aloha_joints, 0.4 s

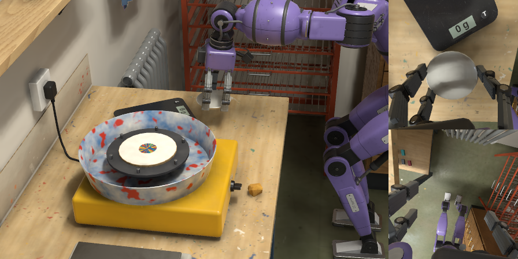R joints 152 41 -81 78 -61 100 -107, 555 97 1141, 0 0 -100, 0 -100 0, 128. L joints -39 103 74 90 101 -84 18, 512 552 963, 13 2 -99, 22 -97 1, 92. Torso joints 321. Camera 240 2146 1888, 17 -82 -54, -98 -18 -3
[-0.676, 1.793, 1.287, 1.566, 1.761, -1.460, 0.321, 0.72, 2.650, 0.713, -1.419, 1.368, -1.071, 1.752, -1.871, 1.00, 0.321]

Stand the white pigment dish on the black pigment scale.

[-0.808, 2.079, 1.319, 1.177, 1.849, -1.398, 0.226, 0.65, 2.649, 0.713, -1.419, 1.367, -1.071, 1.752, -1.872, 1.00, 0.321]
